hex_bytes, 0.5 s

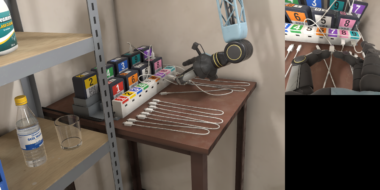R 122 422 1209, -72 47 51, 54 -8 84, 8, tips 0 -19 159, 30 95 176, 0 12 161, -30 94 177. Base. Camera 484, -3 37 93, 100 9 0

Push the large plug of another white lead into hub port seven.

76D7EE81183394784CFFF8007F380D800800800800819819800800800800800800
